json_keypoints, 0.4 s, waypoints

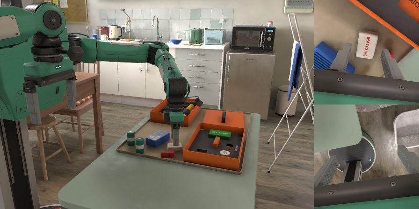R 431 -255 291, 0 0 -100, 0 -100 0, 110. L 588 185 51, 0 0 -100, 42 -91 0, 55. Base. Camera 895 -741 510, -36 88 -31, 92 38 0
{"right": {"points": [431.7, -255.4, 410.7, 431.4, -190.4, 290.7, 431.5, -320.4, 290.7]}, "left": {"points": [588.4, 185.4, 170.5, 603.8, 151.2, 50.5, 572.0, 219.3, 50.5]}, "base": [0.0, 0.0, 0.000]}

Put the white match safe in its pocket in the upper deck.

{"right": {"points": [431.5, -255.2, 410.8, 431.2, -190.3, 290.7, 431.2, -320.3, 290.9]}, "left": {"points": [588.0, 185.1, 148.6, 603.5, 150.8, 28.7, 571.9, 218.9, 28.6]}}
